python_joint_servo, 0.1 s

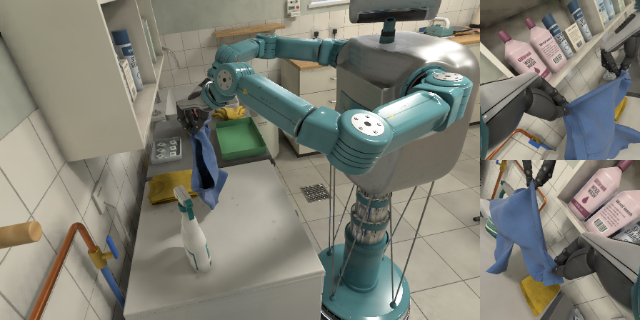R joints 102 40 -90 94 68 -54 38, 601 -128 1158, 17 8 -98, 89 41 19, 0, tips 13 41 125, 22 50 126, 6 53 125. L joints 94 31 -70 83 73 -56 28, 623 69 1221, 17 -29 -94, -85 44 -29, 0, tips 15 -39 125, 22 -49 125, 7 -49 126. Torso joints 374. Base. Camera 578 795 1555, -8 -84 -53, -98 16 -10
right.servo_j([1.776, 0.690, -1.569, 1.644, 1.192, -0.939, 0.670])
right.gripper.move(0.000)
right.move_thumb(0.013, 0.041, 0.125)
right.move_index(0.022, 0.050, 0.126)
right.move_middle(0.006, 0.053, 0.125)
left.servo_j([1.638, 0.535, -1.220, 1.443, 1.273, -0.982, 0.486])
left.gripper.move(0.000)
left.move_thumb(0.015, -0.039, 0.125)
left.move_index(0.022, -0.049, 0.125)
left.move_middle(0.007, -0.049, 0.126)
torso.move(0.374)
base.move(0.000, 0.000, 0.000)

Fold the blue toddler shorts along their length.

right.servo_j([1.738, 0.675, -1.567, 1.550, 1.174, -0.873, 0.619])
right.move_thumb(0.019, 0.075, 0.107)
right.move_index(0.018, 0.026, 0.113)
right.move_middle(0.005, 0.042, 0.119)
left.servo_j([1.615, 0.456, -1.217, 1.305, 1.247, -0.900, 0.412])
left.move_thumb(0.020, -0.073, 0.108)
left.move_index(0.018, -0.026, 0.113)
left.move_middle(0.005, -0.038, 0.119)
